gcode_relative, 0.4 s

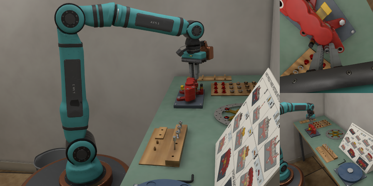R 609 207 100, 1 0 -100, -80 60 0, 15. Camera 550 -1178 505, -14 94 -32, 99 12 -9

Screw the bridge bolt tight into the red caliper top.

G91 G1 X-6.2 Y5.8 Z-1.4 A0.0 B0.0 C0.0 S14.9
